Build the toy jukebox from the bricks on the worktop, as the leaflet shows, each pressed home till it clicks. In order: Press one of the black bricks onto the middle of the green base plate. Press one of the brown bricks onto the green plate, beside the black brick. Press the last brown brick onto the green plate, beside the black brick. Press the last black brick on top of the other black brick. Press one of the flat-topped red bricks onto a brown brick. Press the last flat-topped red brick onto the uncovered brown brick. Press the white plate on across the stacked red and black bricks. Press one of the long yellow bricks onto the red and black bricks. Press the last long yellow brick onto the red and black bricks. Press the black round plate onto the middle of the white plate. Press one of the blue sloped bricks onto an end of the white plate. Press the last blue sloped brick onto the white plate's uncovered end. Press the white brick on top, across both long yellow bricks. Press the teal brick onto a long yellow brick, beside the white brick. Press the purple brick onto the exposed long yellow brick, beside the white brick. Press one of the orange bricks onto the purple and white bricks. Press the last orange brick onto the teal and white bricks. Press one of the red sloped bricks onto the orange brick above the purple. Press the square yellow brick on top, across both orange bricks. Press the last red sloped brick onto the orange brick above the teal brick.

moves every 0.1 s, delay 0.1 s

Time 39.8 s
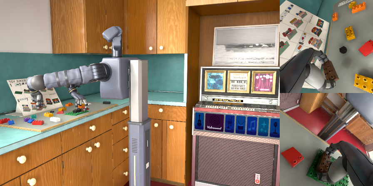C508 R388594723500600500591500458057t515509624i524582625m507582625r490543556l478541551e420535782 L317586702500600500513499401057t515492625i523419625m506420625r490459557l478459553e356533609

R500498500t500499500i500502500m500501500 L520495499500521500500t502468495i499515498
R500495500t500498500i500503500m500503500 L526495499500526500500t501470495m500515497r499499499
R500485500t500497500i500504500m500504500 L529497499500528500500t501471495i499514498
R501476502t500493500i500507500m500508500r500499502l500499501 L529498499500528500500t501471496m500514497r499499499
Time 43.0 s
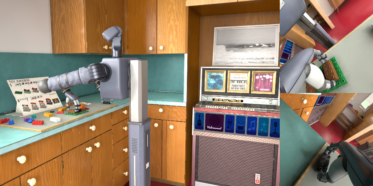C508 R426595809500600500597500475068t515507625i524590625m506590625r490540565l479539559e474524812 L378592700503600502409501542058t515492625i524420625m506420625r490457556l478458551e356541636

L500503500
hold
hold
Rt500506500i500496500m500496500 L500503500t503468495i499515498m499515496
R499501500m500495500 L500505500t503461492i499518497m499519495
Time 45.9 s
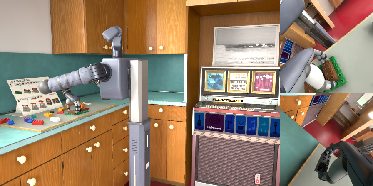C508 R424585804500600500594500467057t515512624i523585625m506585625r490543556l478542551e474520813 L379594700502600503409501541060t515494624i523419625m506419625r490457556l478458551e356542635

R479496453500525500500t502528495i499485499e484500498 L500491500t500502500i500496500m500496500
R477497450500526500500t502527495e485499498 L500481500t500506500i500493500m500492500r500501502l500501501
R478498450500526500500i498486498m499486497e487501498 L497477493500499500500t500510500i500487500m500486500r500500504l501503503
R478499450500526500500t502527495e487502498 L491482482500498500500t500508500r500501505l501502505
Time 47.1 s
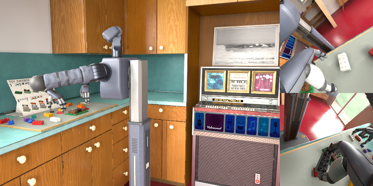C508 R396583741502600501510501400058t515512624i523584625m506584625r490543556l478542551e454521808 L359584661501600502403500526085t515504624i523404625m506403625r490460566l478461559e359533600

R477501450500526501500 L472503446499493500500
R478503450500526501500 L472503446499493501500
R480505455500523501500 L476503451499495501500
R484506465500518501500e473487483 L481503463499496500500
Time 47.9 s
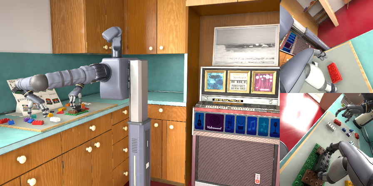C508 R383586712503600500459502409058t515512624i523584625m506584625r490543556l478542551e434514797 L342586629501600500401501513085t515504624i523404625m506403625r490460566l479461560e369531580

hold
L500500500
L500502500t500495500i500504500m500504500
R500502500 L500510500t500495501i500502500m500502500r500500499
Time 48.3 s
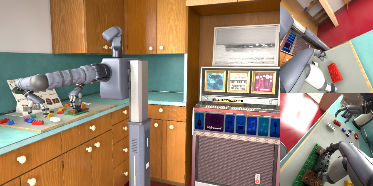C508 R383586712502600500459501409058t515512624i523584625m506584625r490543556l478542551e434515797 L343586629500600500401500513085t515504624i523404625m506403625r490460566l479461560e369530580

R500504500499499501500 L500519501t500487501i500506501m500506500r500500497l500500498
R500504500 L500520501t500497500i500502500m500501500r500500499l500501500
R500503500 L500516500t500490500i500506500m500505500r500500499l500500499
R500503500 L500510500t500505499i500499499m501500500r500500501l500500501
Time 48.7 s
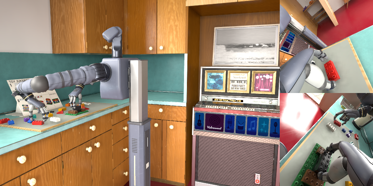C508 R383587712501600499459499409058t515512624i523584625m506584625r490543556l478542551e434516797 L342593630501600500401501513071t515494625i523409626m506408625r490460565l479461559e369533580

R501503500 L500505500
Lm500498500
R500501500
R500501500
hold
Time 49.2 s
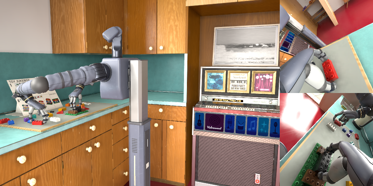C508 R383588712501600499459499409058t515511624i524584625m506584625r490543556l478542551e434516797 L342595630501600500401501513076t515498624i523408625m506408625r490460566l478461559e369534581

Rt503531494i499485498m500485497 Lt500494500i500506500m500504500
R500503500500499500500t503537491i499481498m500482496 Li500507500m500505500
R501505500t503538490m500481496 Lt500494500i500507500m500505500
R501507500t503539490 Lt500494500i500506500m500505500
R501511500 L500501500t500495500i500506500m500505500
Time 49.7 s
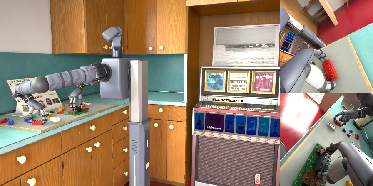C508 R383588712501600499460499408057t515512624i524584625m507584625r490543556l478542551e434517797 L343595630500600500401500513065t515493624i523414625m506412625r490460566l478461559e369534581

R501513500 Lt500500501i500501500m500505500e499495500
R501515500 L499500500m500505500
R501514500 L499495500t500498500i500501500m500501500
R501512500 L499490500t501482499i500508500m500506499r500499499l501500499
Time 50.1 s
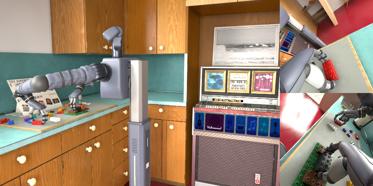C508 R383590712500600499460499408057t515511624i524584625m507584625r490543556l478542551e434518797 L343595630500600500401500513062t515494625i523416625m506417625r490460566l478461559e369532581

R501506500 L498481500t502468495i499515499m500512497r500500497l501500497
R501501500 L498476500t503460491i499520498m500518496
R501500500 L499482500r500500497
Lt503462491i498521497m499519495r500500497l501500498
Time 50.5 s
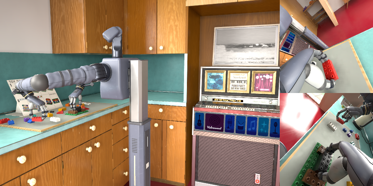C508 R383589712501600499460499408057t515511624i524584625m507584624r490543556l478542551e434518797 L343588629500600500401500513058t515490625i524417625m506417625r490460563l479461557e369530580

Ll501499498
Li498522497r500500497l500499498
Rt502530495i499486499m499486498 L500500501t502464492i499521497r500499497l500500498
R501500500t500510500i500495500m500495500 L502499505500501500500t502467493i499519497m500517496l500500498
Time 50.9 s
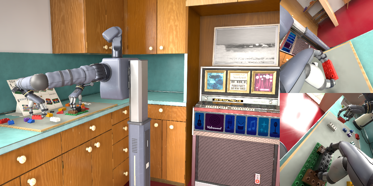C508 R383589712501600499460499408057t515511624i524584625m507584625r490543556l478542551e434518797 L343586629500600500401500513057t516489625i523417625m506417625r490460560l479460555e369530580

R501499500t500499500i500501500m500501500 L506497510t501469494i499518498m500516497r500499498l500499498
R500498500t500498500i500502500m500502500 L509495517499502500500t501470494i499517498m500515497r500499498l500499498
R500496500t500498500i500504500m500503500 L511495522499503501500t501471495i499516498m500514497
R500485500t500497500i500504500m500504500e501489500 L512496523t502472495r500499499l500499499
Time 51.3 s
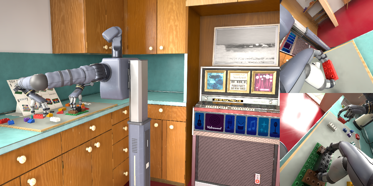C508 R383589712501600499460500408061t515509624i524585626m507585625r490543556l478542551e434518797 L345585634500600499401501515058t515490625i524418625m506417625r490459558l478459552e368530581

R500476502500501500500t500490499i500508500m500509500r500498504l500498504e505484503 L512498523500502500500i498515498r499499499
R499478509500509500500t500492500i500505500m500506500l500499503e510483505 L512499523500503500500t502473495m499513497
R500487518500518500500t500496500i500502500m500502500r500498507l501498506 L512499523499503500500r499499499
R500494530500529500500r500500504l501500503 L512499524499502500500t502473496e492499514
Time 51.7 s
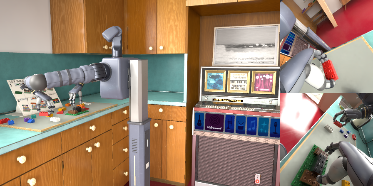C508 R383581713501600499455499411077t515501624i524593626m507593625r490541559l478540554e436512798 L350584644499600499402500519058t515490624i523418625m506417625r490458556l478458551e365531586

R499499538500537500500r500500504l500500503 L512499524500502500500m500512498e491495516
R499503541500540500500r500500502l500500502 L512499523500503500500e492495515
R498505541500541500500r500500502 L512500523500503500500
R498507541500542499500t500501500r500500502 L512500523500502500500
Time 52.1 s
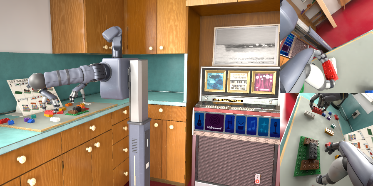C508 R382580728500600499418499443076t515501624i524592626m507592625r490541564l478540557e448508804 L355583654499600498403500523058t515491624i523418625m506417625r489457556l478458551e361530593

R498507542501542499500l501500501 L512500523500502500500
R498507542501542500500r500499501 L512499523500502500500
R498507542501542500500r500499501 L512499523500503500500
R499506541501542500500l500499501e499507500 L512498523499503500500
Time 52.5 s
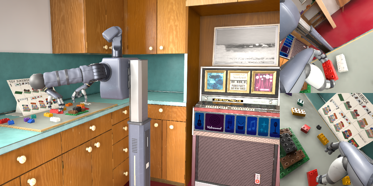C508 R381583746500600499400500501075t515502624i524592626m507592625r490541566l479540559e455515808 L360583664499600497403500526058t515491624i523418625m506417625r489457556l478458551e358531601

R499504542501542499500e495503498 L511498522499502501500e494498521
R498503542501542499500e491501497 L511498522500502501500
R498502541501542499500 L512497523500503500500
R498502541501542499500 L512498523500503500500
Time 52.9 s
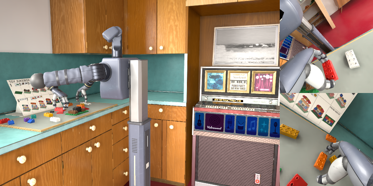C508 R380585764499600499420500559075t515502624i524592626m507592625r490540566l479539560e455517808 L365582674498600496404499529058t515491624i523418625m506417625r489457556l478458551e355531610

R499501542500542499500 L512497523500502500500
R499501541500542499500e488503495 L511497523500502500500
R499500541501541499500e486500494 L512497523500503500500
R498500541501541499500e486503494 L512498523500503500500
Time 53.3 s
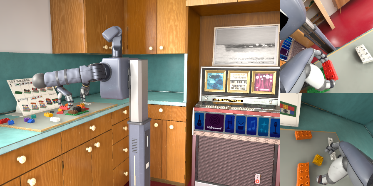C508 R380585782499600499470500595075t515502624i524592626m507592625r490540566l479539560e450519806 L370581684498600496406499533058t515491624i523418625m506417625r489457556l478458551e354532621

R498500541500542499500e485505493 L512498523499502501500
R499501541500542499500e486506493 L512499523499502501500
R498501539500539500500e484505492 L511500522500502500500
R499502532500532499500e486506492 L509501518500502500500
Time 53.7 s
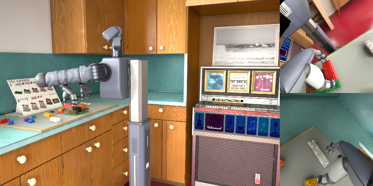C508 R379585800500600500531500595075t515502624i524592626m507592625r490540566l479539560e445520804 L375580694497600495407499537058t515491624i523418625m506417625r489457556l478458551e354531632

R499502523500523499500 L507502513
R500502511501512500500 L504502506
R500501503
hold
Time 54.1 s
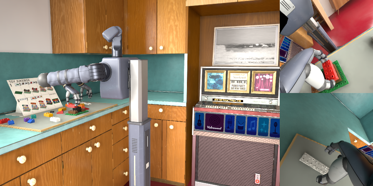C508 R378586811500600500563500578075t515502624i524592626m507592625r490540566l479539560e440523801 L378581700497600494408499539058t515491624i523418625m506417625r489457556l478458551e354532638

R500500500500500500500
R500500500 L500500500500501500500
hold
hold
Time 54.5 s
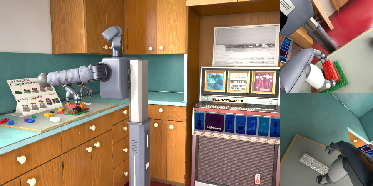C508 R378586811500600500563500578075t515502624i524592626m507592625r490540566l479539560e440523801 L378581700497600495408499539058t515491624i523418625m506417625r489457556l478458551e354532638

hold
Rt500498500i498502500m499494499
Rt500494500i496507500m498474491
Rt500490500i493511499m498460473
Rt500489499i493511498m500461460
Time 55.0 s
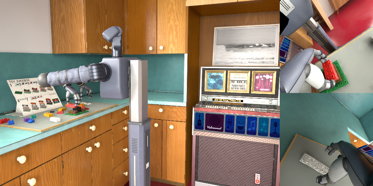C508 R378586811500600500563500578074t515500624i522595626m506583623r490540566l479539560e440523801 L378581700497600495408499539058t515491624i523418625m506417625r489457556l478458551e354532638

Rt500492498m503477460
Rm502491479
hold
Rt500499500m500500496
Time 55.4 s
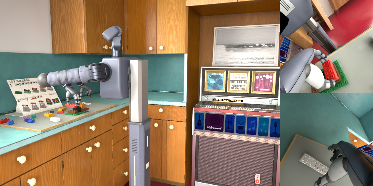C508 R378586811500600500563500578071t515489623i515606624m506544578r490540566l479539560e440523801 L378581700497600495408499539058t515491624i523418625m506417625r489457556l478458551e354532638

Rt500508502i500497501
Rt501516501i500489502 L500506500499499499500
R500501500t501516499i500489501 L500513499
R500502500t500511495i499487499 L501514500
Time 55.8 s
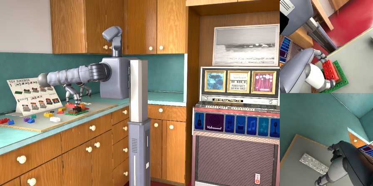C508 R378586811500600500563500578062t515495624i515602625m506544575r490540566l479539560e440523801 L378582700497600494408500539058t515491624i523418625m506417625r489457556l478458551e354533639

Rt500510489i500489491 L502509502
Rt500511484i500486484 L502505503
Rt501510487i501489484 L501504502
Rt500505492i500497492 L500504501
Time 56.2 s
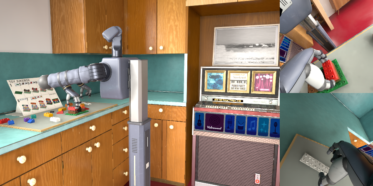C508 R378587811500600500563500578036t516512614i515583617m506544574r490540566l479539560e440523801 L378587700498600494408500538058t515491624i523418625m506417625r489457556l478458551e355535639

Rt500503498i501497497 L500503500
Rt500503499i501496498m500500499r500500499l500500499
Rt500501500i500498499m500499500r500501500l500501500
Rr500501500
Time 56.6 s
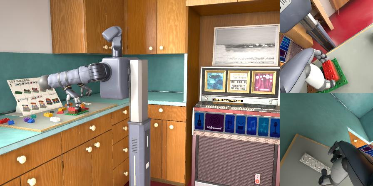C508 R378587811500600500563500578027t516518607i516576608m506544574r490540566l479539560e440523801 L378588701498600494408500538058t515491624i523418625m506417625r489457556l478458551e355536640

Rt500499500r500500501
L500502500t503470495i499515498m500513498
Rm500501500 L501503500t504462491i499519497m499517496
Rr500500499 L501505500t504461491i499520497m499518496
L501508500
L501510499t504461491
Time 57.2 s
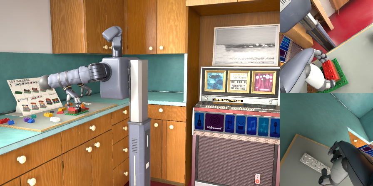C508 R378587811500600500563500578027t516518606i516576608m506544574r490540567l478540560e440523801 L378588701498600494408500539057t515490624i524418625m506418625r489457556l478458551e355536640

L500513499
L500515499e501505500
L500513499e500502500
L500512499
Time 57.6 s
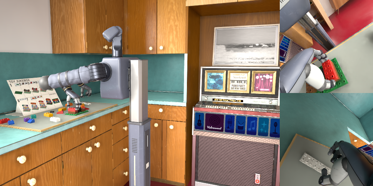C508 R379587811500600500563500578027t516518606i516576608m506544574r490540566l478540560e440523801 L379589701497600494408500539057t515491624i524419625m506418625r489457556l478458551e355536640

L500505500
L500499500
L500499499
hold
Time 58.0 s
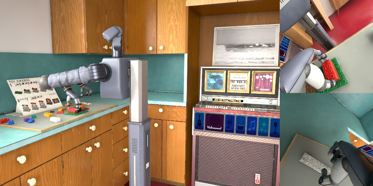C508 R378587811500600500563500578027t516518606i516576608m506544574r490540566l478540560e440523801 L379589701497600494408500539058t516491624i524419625m506418625r489457556l478458551e355536640

hold
L500498500t502468494i499516498m500515497
Lt500487499i500506500m500506499
L500497500t500501500i500499500m500499500
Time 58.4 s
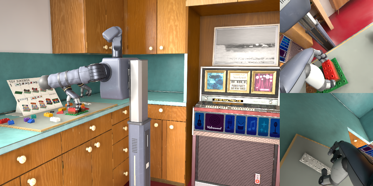C508 R378587811500600500563500578027t516518606i516576608m506544574r490540566l478540560e440523801 L379589700498600494408500539058t516491624i524418625m506418625r489457556l478458551e355536639

L500495500t500502500i500498500m500498500
L500486500t500503500i500497500m500497500
L498478499500499500500t500503500i500496500m500496500
L489479492501494499500t500509500i500490500m500490500r500502503l500500502
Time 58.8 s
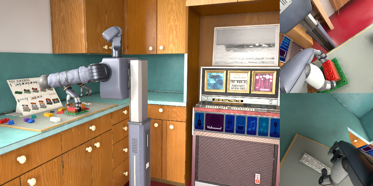C508 R378587811500600500563500578027t516518606i516576608m506544574r490540566l478540560e440523801 L378586701498600494408500538063t515494624i524416625m506416625r489457556l478458551e355535639

L476487485502488499500t500510500i500488500m500488500r500502506l501502505
L460494475503481499500m500491500r500501505l500501503e497494460
L449499468504476499500t500503500r500500503l501502505e500497450
L444503465505474499500r500500502e503498450
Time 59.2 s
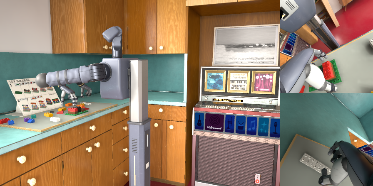C508 R378587811500600500563500578027t516518606i516576608m506544574r490540566l478540560e440523801 L369580695500600496403500522085t515504624i524404625m506404625r490459561l478460555e353531629

L444505465505474500500t500499500
L445505466505474501500r500500502l500500502
L446506466505474502500r500500502
L445506466505474502500
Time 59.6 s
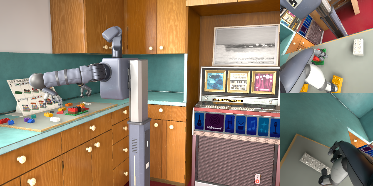C508 R378587811500600500563500578027t516518606i516576608m506544574r490540566l478540560e440523801 L345581680500600504401501483085t515503624i524403625m506403625r490459563l478461558e356531609

L445505466505474503500r500500502l501500501e507497477
L445505466504473503500
L445504466504473504500
L446503466504474504500
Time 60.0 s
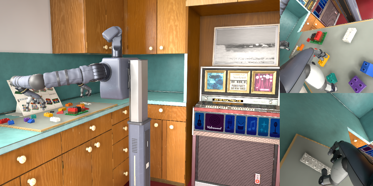C508 R378587811500600500563500578027t516518606i516576608m506544574r490540566l478540560e440523801 L321584665494599510416501446085t515503624i524403625m506403625r490459565l479461560e359531599

L446503467503474504500
L446503468503474505500
L447502469502474505500
L457503475501479504500
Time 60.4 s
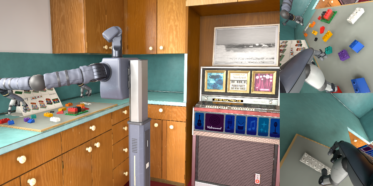C508 R378587811500600500563500578027t516518606i516576608m506544574r490540566l478540560e440523801 L297585650485598511443501418085t515503624i524403625m506403625r490459566l479461560e359532599

L469503483501485504500
L484502492500492503500
hold
hold
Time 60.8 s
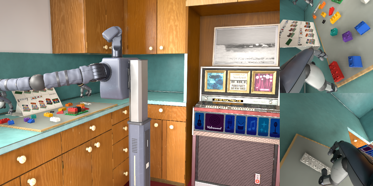C508 R378587811500600500563500578027t516518606i516576608m506544574r490540566l478540560e440523801 L283586641478597509464500407085t515503624i524403625m506403625r490459566l479461560e357532604

L500499501
hold
hold
hold
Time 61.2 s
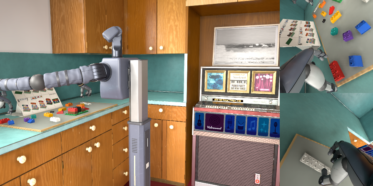C508 R378587811500600500563500578027t516518606i516576608m506544574r490540566l478540560e440523801 L282586642478597508464500407085t515503624i524403625m506403625r490459566l479461560e357532604

hold
hold
L500500501
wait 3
L500509500t500495500i500505500m501505500
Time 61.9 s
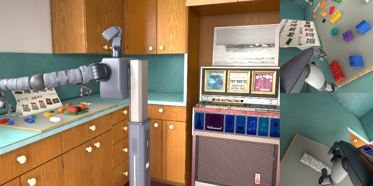C508 R378587811500600500563500578027t516518606i516576608m506544574r490540566l478540560e440523801 L282586642478597508464500407085t515503624i524403625m506403625r490459566l479461560e357532604

L500519500500501500500
L500521500t500495500i500505500m500505500
L500516500t500495500i500505500m500505500
L500510500t500495500i500505500m500505500
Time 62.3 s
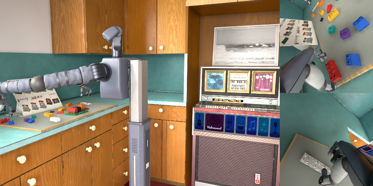C508 R378587811500600500563500578027t516518606i516576608m506544574r490540566l478540560e440523801 L282592642478597508463500407076t515498624i524408625m507408625r490459566l479461560e357535607

L501506499t500495500i500505500m500505500
Lt500495500i500505500m500505500
Lt500496500i500505500m500505500
Lt500496500i500505500m500505500
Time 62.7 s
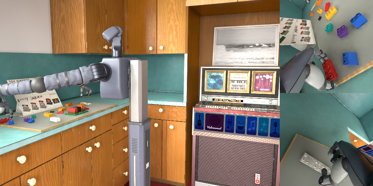C508 R378587811500600500563500578027t516518606i516576608m506544574r490540566l478540560e440523801 L283595642478597508463500407064t515493624i524414625m506414625r490459566l479461560e357536608

L500499501t500501500i499500500m500501500
L500494500t500491500i499504500m500503500r500500499l500500499e501493496
L500487500t500481499i499508500m500507499r500500497l500500497
L500480499t501473497i499512499m500511498
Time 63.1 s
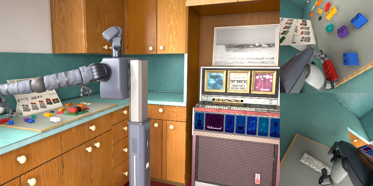C508 R378587811500600500563500578027t516518606i516576608m506544574r490540566l478540560e440523801 L282595642478597508463499407062t515492624i523416625m506416625r490459566l479461560e357535607

L502476501m500512498r500500497
L511479509501505500500t502475496i499514499m499514497r500500497l501499498
L524485518500511500500l501499498
L539491529500517500500r500500497l501499498
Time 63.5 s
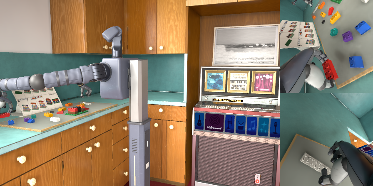C508 R378587811500600500563500578027t516518606i516576608m506544574r490540566l478540560e440523801 L284586644478597509461500408058t515490625i523417625m506416625r490459562l479460556e358532602

L549494536500521500500r500499497l500500498
L554497540500523499500e505500489
L555498542500524499500r500499497l500500498e501498497
L555498542501524499500
